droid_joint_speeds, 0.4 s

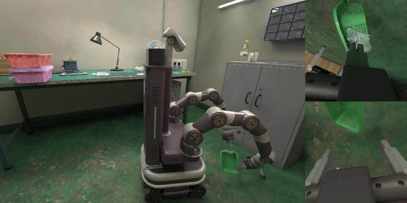R joints 13 44 37 70 43 45 -137, 483 -171 224, -1 50 -86, 100 -1 -1, 94. L joints -9 52 12 90 62 38 72, 486 -2 251, -1 -55 -84, 89 37 -25, 2. Torso joints 111. Base. Camera -261 -845 963, 12 94 -32, 99 -13 2

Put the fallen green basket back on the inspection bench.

[0.00, 0.00, 0.00, 0.00, 0.00, 0.00, 0.00, 0.00, -0.04, 0.17, -0.09, 0.01, 0.12, -0.06, 1.33, 1.00, 0.000, 0.000, 0.000, 0.000]
